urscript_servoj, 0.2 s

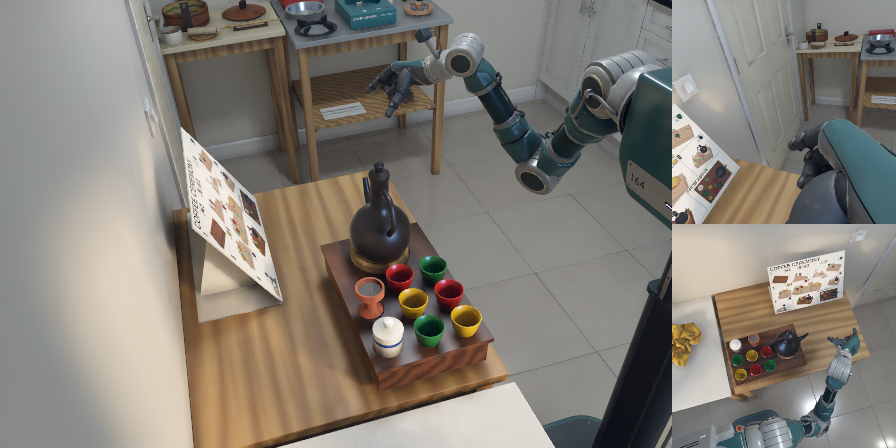R joints -5 30 58 128 23 -89 66, 364 -559 1195, 71 1 -70, 5 -100 4, 72, tips 15 -12 123, 15 106 124, 6 44 74, -10 40 66, -22 39 59. Torso joints 848. Base. Camera 775 615 1836, -19 -76 -63, -96 28 -6
servoj([-0.0873, 0.5199, 1.0117, 2.2391, 0.4072, -1.5549, 1.1572])
rq_move(64)
set_thumb([0.015, -0.012, 0.123])
set_index([0.015, 0.106, 0.124])
set_middle([0.006, 0.044, 0.074])
set_ring([-0.010, 0.040, 0.066])
set_little([-0.022, 0.039, 0.059])
set_torso([0.848])
set_base([0.000, 0.000, 0.0000])

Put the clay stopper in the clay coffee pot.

servoj([-0.0577, 0.4983, 1.0068, 2.2046, 0.2666, -1.5411, 1.2395])
rq_move(65)
set_index([0.015, 0.105, 0.124])
set_middle([0.006, 0.044, 0.073])
set_little([-0.022, 0.040, 0.059])
